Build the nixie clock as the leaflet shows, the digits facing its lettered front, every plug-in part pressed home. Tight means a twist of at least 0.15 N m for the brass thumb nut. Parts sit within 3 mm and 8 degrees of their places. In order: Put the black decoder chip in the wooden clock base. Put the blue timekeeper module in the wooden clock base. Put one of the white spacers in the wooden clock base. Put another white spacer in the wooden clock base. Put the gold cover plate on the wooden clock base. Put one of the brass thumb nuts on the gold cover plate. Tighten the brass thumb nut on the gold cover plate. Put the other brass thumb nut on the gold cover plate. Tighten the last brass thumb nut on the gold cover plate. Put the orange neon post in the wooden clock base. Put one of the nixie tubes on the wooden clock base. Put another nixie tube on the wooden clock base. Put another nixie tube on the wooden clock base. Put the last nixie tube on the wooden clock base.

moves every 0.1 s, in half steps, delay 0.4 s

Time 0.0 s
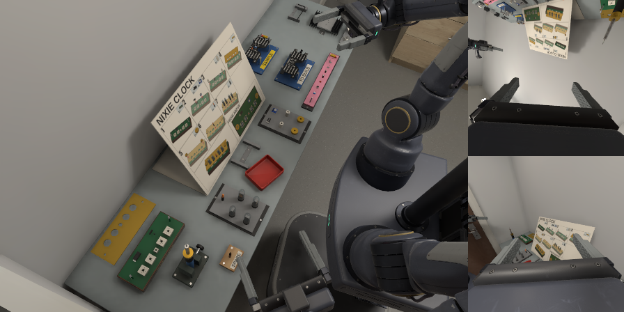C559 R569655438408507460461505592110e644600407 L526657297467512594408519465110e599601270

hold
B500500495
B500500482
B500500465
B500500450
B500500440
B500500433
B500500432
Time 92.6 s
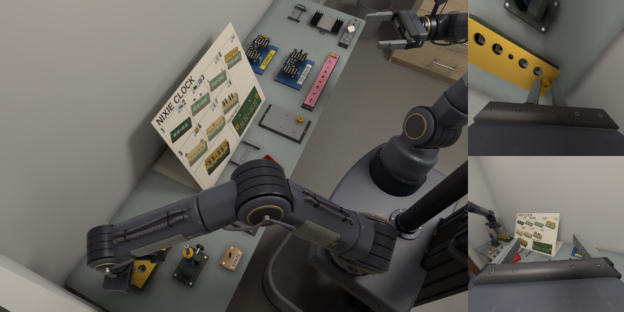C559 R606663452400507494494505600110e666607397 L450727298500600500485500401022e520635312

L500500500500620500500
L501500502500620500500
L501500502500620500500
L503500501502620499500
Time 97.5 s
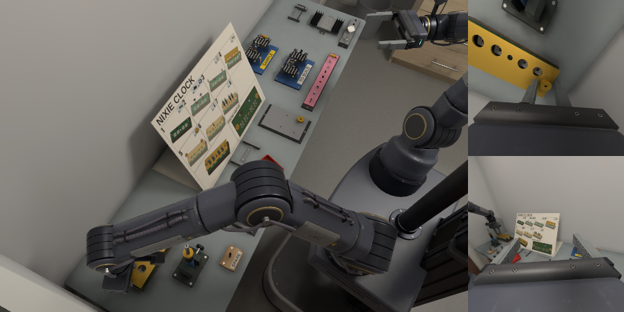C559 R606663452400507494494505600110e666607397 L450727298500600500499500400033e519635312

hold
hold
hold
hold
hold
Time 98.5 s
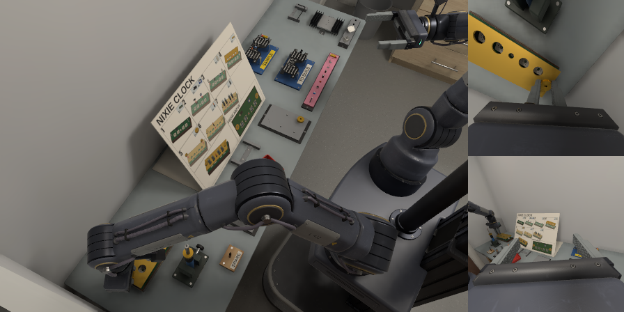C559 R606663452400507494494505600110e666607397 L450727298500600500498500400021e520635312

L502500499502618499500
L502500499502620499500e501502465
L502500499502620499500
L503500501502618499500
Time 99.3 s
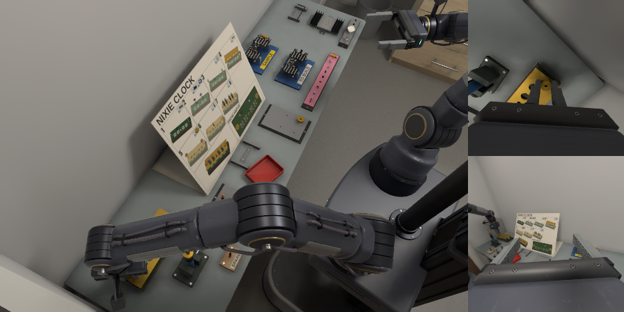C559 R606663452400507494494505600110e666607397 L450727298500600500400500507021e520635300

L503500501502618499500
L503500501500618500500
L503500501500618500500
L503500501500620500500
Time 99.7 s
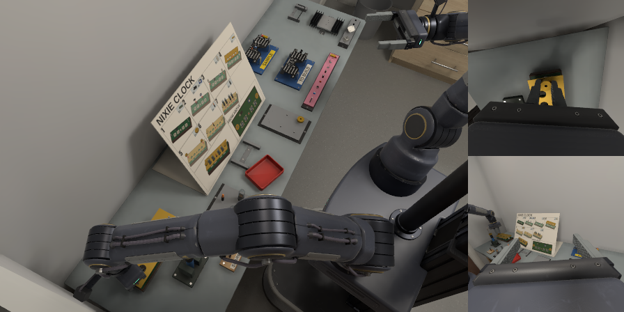C559 R605663452400507494494505600110e666607397 L449727298500600500441500581021e520635296

L504500500500618500500
L503500498500616500500
L503500498500618500500
L503498498500592500500e501508478
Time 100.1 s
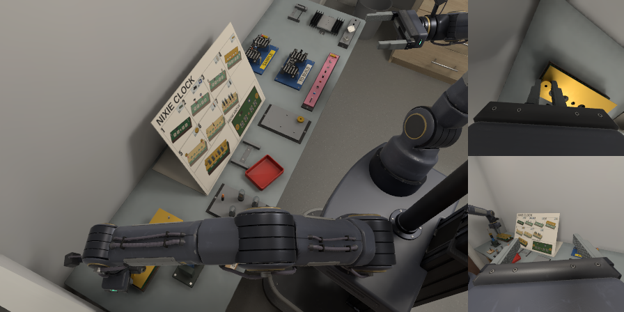C559 R606663452400507494494505600110e666607397 L449727298500600500525500597021e521636291

L503498498500546500500
hold
hold
L502498499
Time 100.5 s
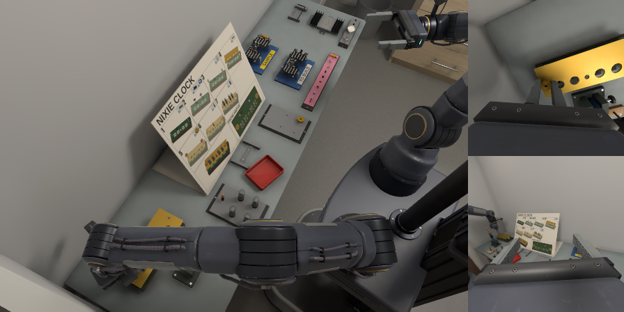C559 R606663452400507494494505600110e666607397 L449727299500600500589500546021e521638287

L502498499500500500513
hold
hold
hold
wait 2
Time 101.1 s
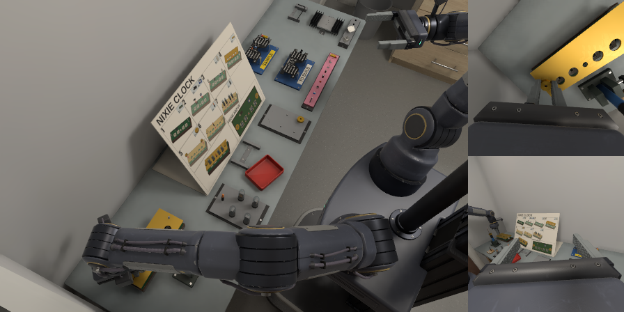C559 R606663452400507494494505600110e666607397 L450727298500600500594500535021e521638287

L501498502500474500500
L503498501500428500500
L502498499500392500500
L502498499500382500500
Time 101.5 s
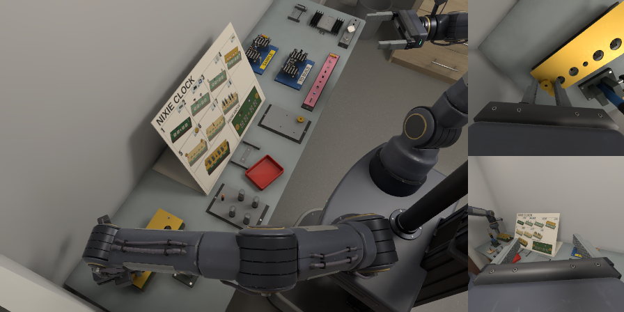C559 R605663452400507494494505600110e666607397 L450727298500600500594500535034e521638286

L502498499500380500500
L502498499500382500500
L502498499500382500500
L502498499500382500500
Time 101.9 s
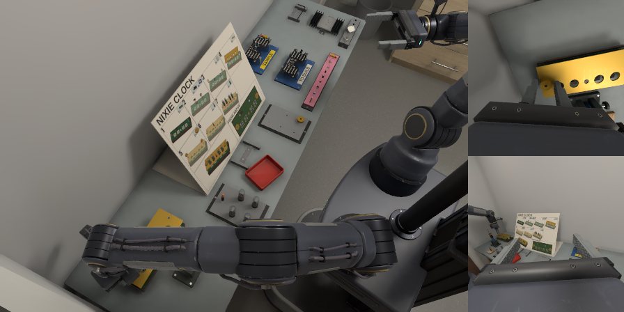C559 R605663452400507494494505600110e666607397 L450727298500600500552500586034e521637290

L502498499500384500500
L502498499500380500500
L503498501500382500500e500496516
L503498501500382500500
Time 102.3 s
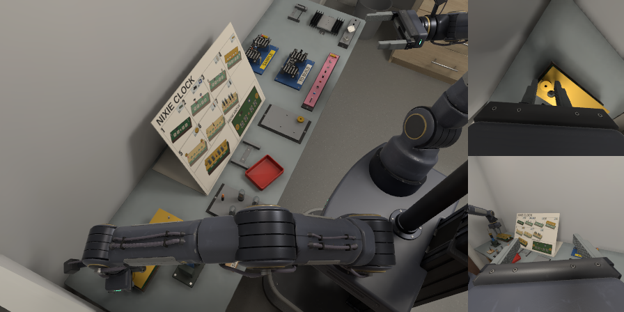C559 R605663452400507494494505600110e666607397 L450727298501600500469500595034e520636295

L503498498500384500500
L502498499500382500500
L502498499500382500500
L502498499500380500500
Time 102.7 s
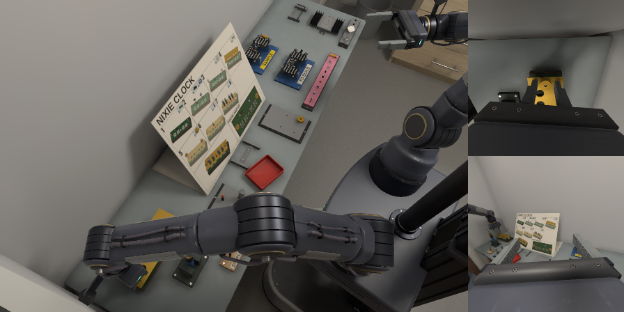C559 R606663452400507494494505600110e666607397 L450727298501600501407500536034e520635299

L503500501500382500500
L503500501500380500500
L503498501500380500500
L502496499500380500500
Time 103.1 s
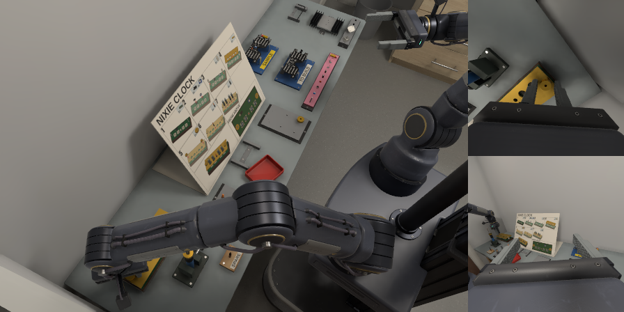C559 R606663452400507494494505600110e666607397 L450727298500600501412500453034e520634305

L502498499500408500500
L502498499500454500500
L502498499500488500500
hold
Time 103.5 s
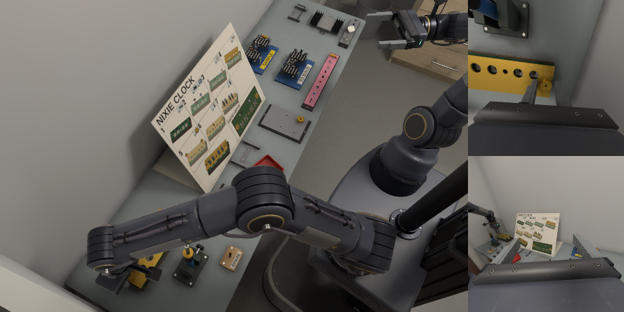C559 R606663452400507494494505600110e666607397 L450727298499600501479501402034e520635311

hold
L502498499500500500467
hold
hold
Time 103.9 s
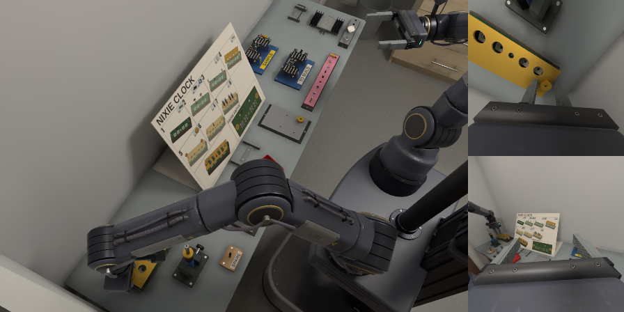C559 R606663452400507494494505600110e666607397 L450727298500600501500501400034e520635312

hold
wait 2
L502498499498528501500
L502500499498574501500
L502500499500606500500e503498468
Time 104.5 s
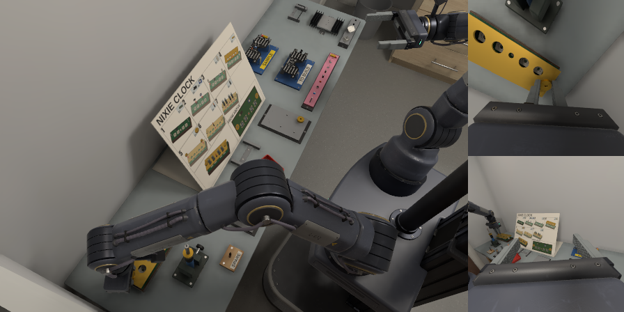C559 R606663452400507494494505600110e666607397 L450727298500600501500501400022e519635312

L502498499500616500500
L502498499500618500500
L502498499500618500500
L502498499500618500500
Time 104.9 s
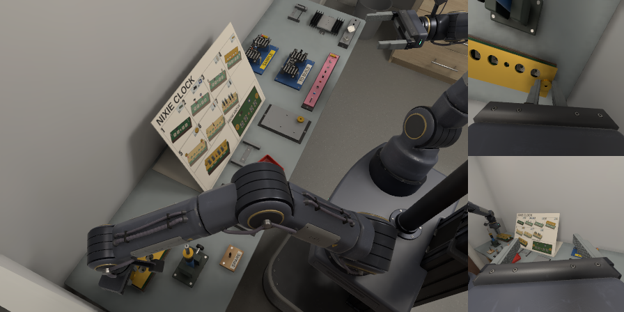C559 R606663452400507494494505600110e666607397 L450727298500600500447500415022e520635309

L502498499500618500500
L502498499500618500500
L500498500500618500500
L500498500500620500500
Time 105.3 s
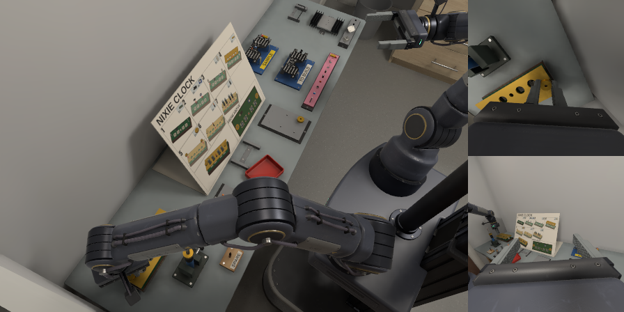C559 R606663452400507494494505600110e666607397 L450727298500600500403500475022e520634303

L502498499500618500500
L502498499500618500500
L502498499500618500500
L502498499500620500500
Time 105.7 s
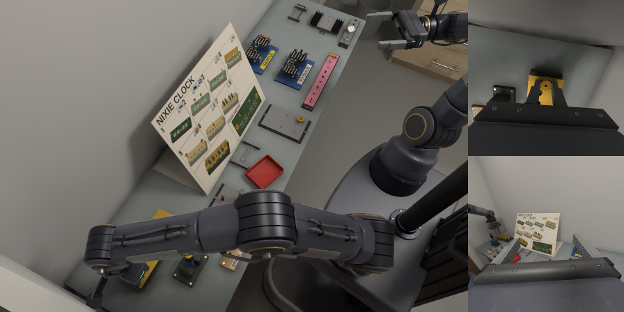C559 R606663452400507494494505600110e666607397 L450727298500600500418500558022e520635298

L502498499500620500500e500508472
L503498501500620500500
L503498501500618500500
L503498501500618500500
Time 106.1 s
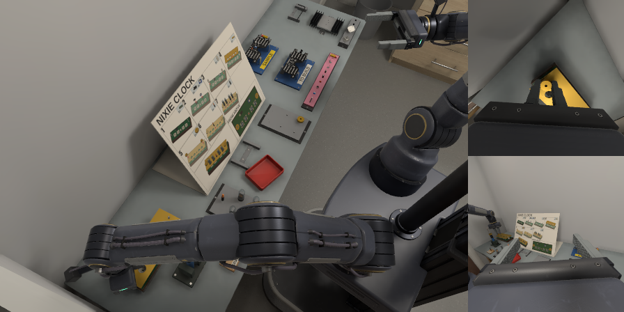C559 R606663452400507494494505600110e666607397 L450727298500600500503500600022e521636294

L503498501500618500500
L502498499500592500500
L502498499500546500500
L502498499500512500500
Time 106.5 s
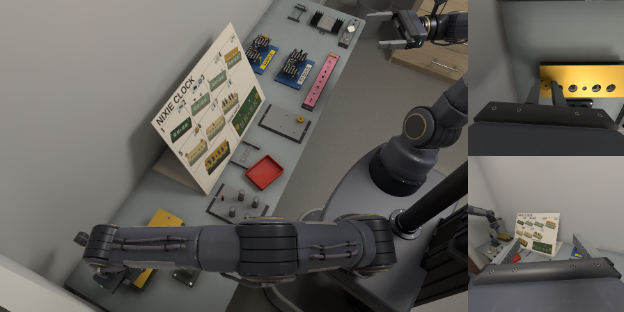C559 R605663452400507494494505600110e666607397 L450727298500600500571500570022e521637289

hold
hold
L502498499500500500511
hold
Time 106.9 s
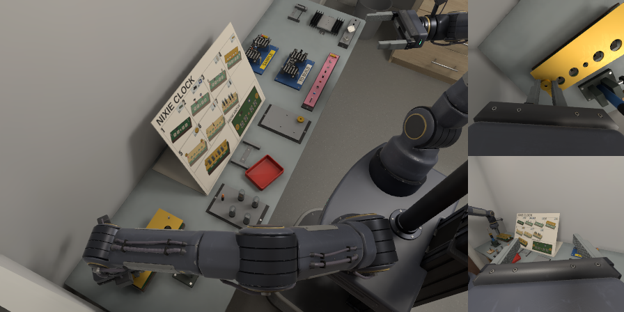C559 R605663452400507494494505600110e666607397 L450727298500600500594500535022e521638287

hold
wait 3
L503498501500474500500
L503498501500428500500
L501498502500394500500
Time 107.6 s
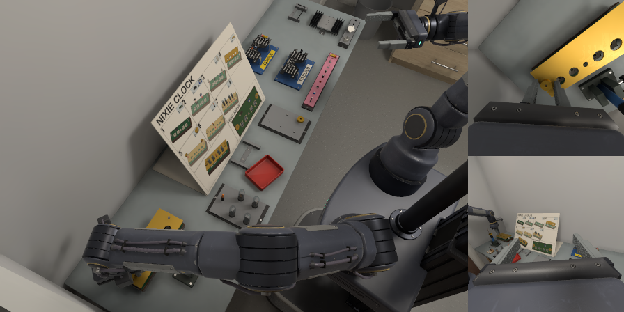C559 R605663452400507494494505600110e666607397 L450727298500600500594500535033e521638287

L500498500500384500500
L502498499500382500500
L503498498500380500500
L503498498500380500500e499496514
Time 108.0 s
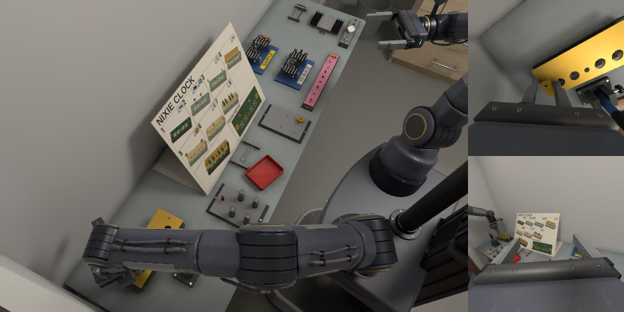C559 R605663452400507494494505600110e666607397 L450727298500600500576500565033e521637289

L502498499500382500500
L502498499500382500500
L501498502500382500500
L503498501500384500500
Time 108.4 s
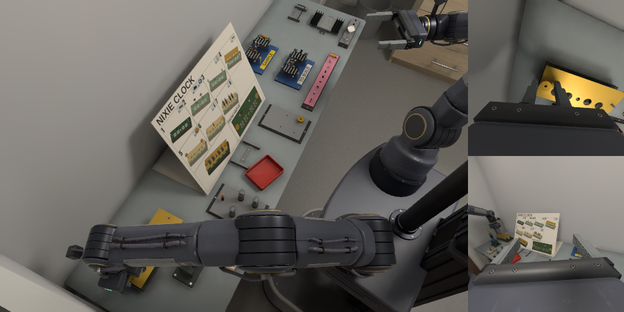C559 R605663452400507494494505600110e666607397 L450727298501600500500500600033e521636294

L502498499500382500500
L502498499500382500500
L502498499500380500500
L503498501498380501500
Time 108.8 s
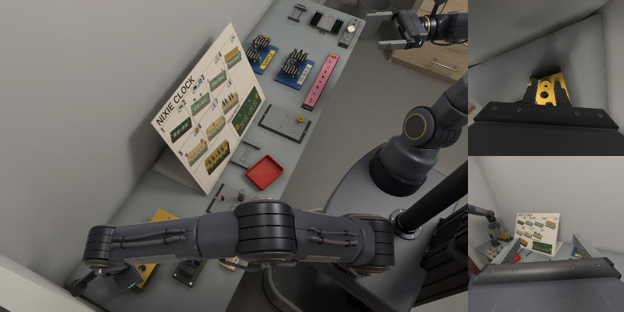C559 R605663452400507494494505600110e666607397 L450727298501600500417501556033e520635298

L504498500498382501500
L503498501500382500500
L502498499500382500500
L502498499500382500500e499502522
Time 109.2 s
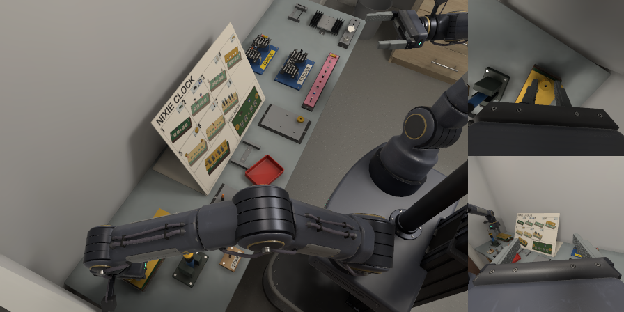C559 R606663452400507494494505600110e666607397 L450727298500600501401501483033e520635304

L502500499500384500500
L502500499500406500500
L501498502500454500500
hold
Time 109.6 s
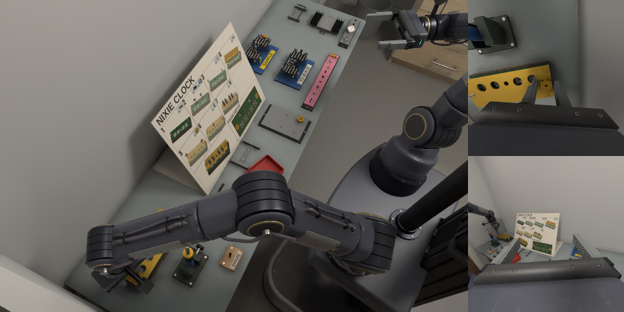C559 R605663452400507494494505600110e666607397 L450727298500600500449500414033e520635309

hold
L502498499498500501467
hold
hold
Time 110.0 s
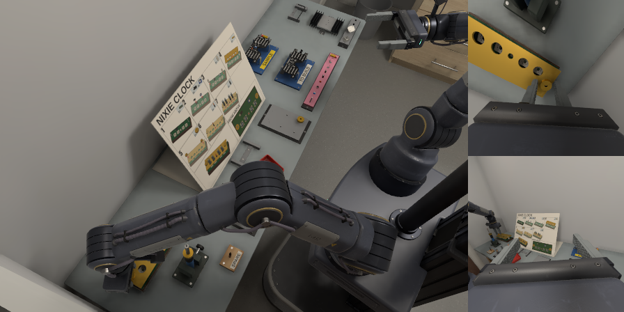C559 R606663452400507494494505600110e666607397 L450727298500600500500500400033e519635312

hold
hold
hold
L502498499501508502500
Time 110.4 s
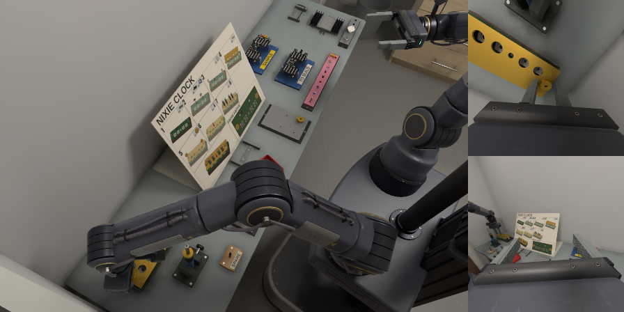C559 R606663452400507494494505600110e666607397 L450727298500600500500500400033e520635312

L502498499503546501500
L502498499502586499500
L502498499500608500500
L502498499500612500500
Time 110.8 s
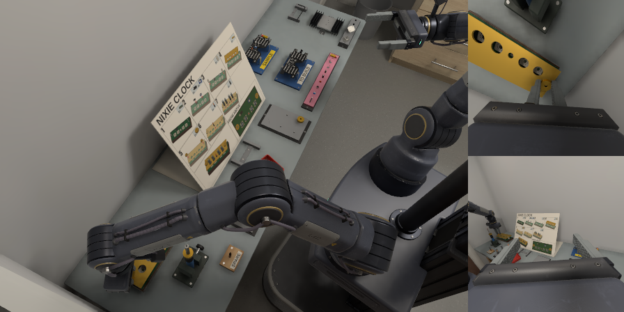C559 R606663452400507494494505600110e666607397 L450727298500600500499500400021e520635312

L502498499500612500500
L502498499500612500500
L502498499500610500500
L502498499500610500500
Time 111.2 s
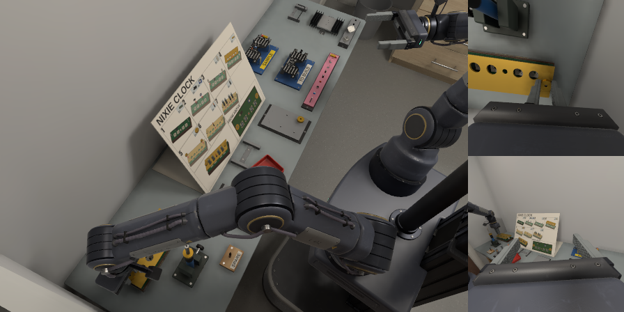C559 R606663452400507494494505600110e666607397 L450727298500600500442500419021e520635307

L502498499500612500500
L502498499500610500500
L502500499502610499500
L502500499502612499500
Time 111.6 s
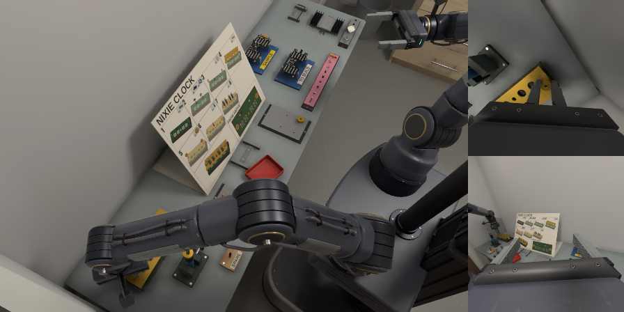C559 R606663452400507494494505600110e666607397 L450727298500600500401500487021e520635302

L502500499500610500500e500506472
L502502499500612500500
L502502499500612500500
L500504500500612500500
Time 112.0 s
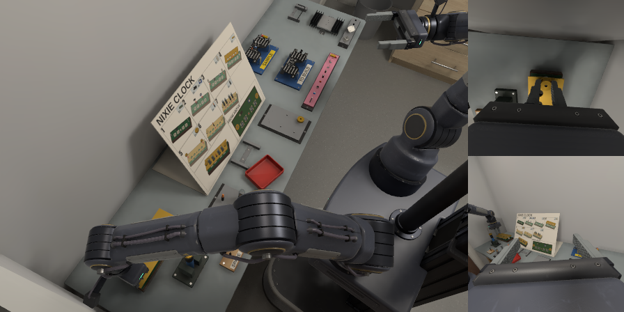C559 R606663452400507494494505600110e666607397 L450727298501600500429500571021e520635298

L500504500500612500500
L502504499500608500500
L502504499500594500500
L502504499500578500500
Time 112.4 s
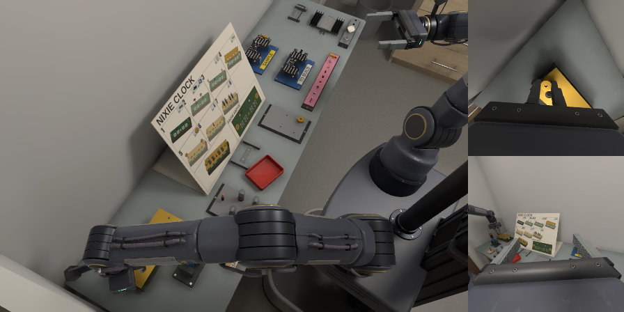C559 R606663452400507494494505600110e666607397 L450727298501600500493500600021e520637292

L502502499500558500500
L502502499500544500500
L502502499500524500500
hold
